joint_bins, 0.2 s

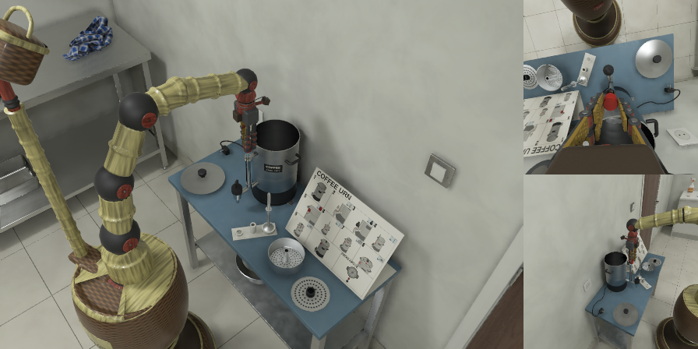R joints 11 9 14 86 0 71 -168, 589 -109 352, 0 -1 -100, 39 92 -1, 29. Torso joints 104. Base. Camera -473 -905 1557, 57 39 -72, 57 -82 0

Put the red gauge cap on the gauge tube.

128 128 130 130 128 123 128 0 128 128 128 128
